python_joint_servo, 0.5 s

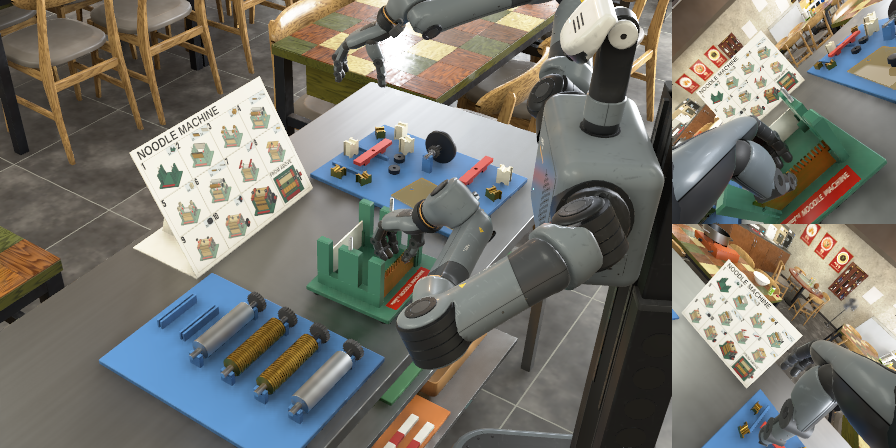R joints 43 128 -33 131 95 -55 54, 488 -391 323, -1 0 -100, 96 -27 -1, 81, tips 17 -3 124, 28 95 125, 6 96 125, -17 95 121. L joints 61 46 -86 140 19 -77 80, 381 -58 99, 7 -3 -100, -83 55 -7, 15, tips 17 -31 123, 25 -62 125, 6 -63 124, -14 -63 121. Torso joints 640. Base. Camera 374 1322 1172, 8 -80 -59, -100 -10 0
right.servo_j([0.746, 2.240, -0.584, 2.291, 1.659, -0.961, 0.935])
right.gripper.move(0.081)
right.move_thumb(0.017, -0.003, 0.124)
right.move_index(0.028, 0.095, 0.125)
right.move_middle(0.006, 0.096, 0.125)
right.move_ring(-0.017, 0.095, 0.121)
left.servo_j([1.060, 0.802, -1.503, 2.445, 0.335, -1.347, 1.391])
left.gripper.move(0.015)
left.move_thumb(0.017, -0.031, 0.123)
left.move_index(0.025, -0.062, 0.125)
left.move_middle(0.006, -0.063, 0.124)
left.move_ring(-0.014, -0.063, 0.121)
torso.move(0.640)
base.move(0.000, 0.000, 0.000)

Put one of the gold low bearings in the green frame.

right.servo_j([0.677, 2.050, -0.738, 1.957, 1.721, -0.796, 0.433])
right.gripper.move(0.039)
right.move_thumb(0.017, 0.019, 0.124)
right.move_index(0.026, 0.072, 0.125)
right.move_middle(0.006, 0.073, 0.125)
right.move_ring(-0.015, 0.073, 0.121)
left.servo_j([1.011, 0.754, -1.243, 2.513, 0.510, -1.517, 1.255])
left.gripper.move(0.016)
left.move_middle(0.006, -0.063, 0.125)
